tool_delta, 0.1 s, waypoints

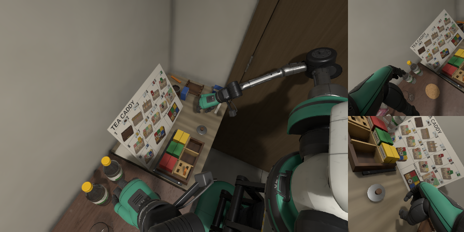R 187 771 566, -1 98 21, -100 0 -7, 12, tips 15 28 124, 15 67 125, 7 43 74, -9 40 66, -22 39 59. L -54 492 80, 0 100 0, 76 0 -65, 96, tips 15 12 123, 21 -106 124, 4 -106 125, -13 -107 122, -28 -104 102. Base. Camera 848, 3 82 57, 100 -4 0

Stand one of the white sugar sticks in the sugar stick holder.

R458457530507471521501t500500500i500500500m500500500r500500500l500500500 L500500500 B500500500
